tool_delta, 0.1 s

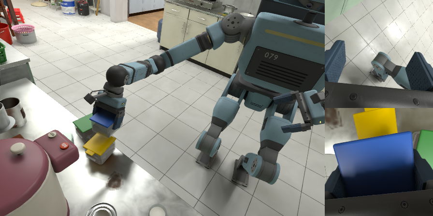R -143 520 536, -18 91 -37, -90 0 44, 81. L 439 363 479, -73 63 25, -1 -38 92, 94. Camera 660, 8 63 78, 99 -13 0

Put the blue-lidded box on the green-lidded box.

R496519498497500506495 L500500500
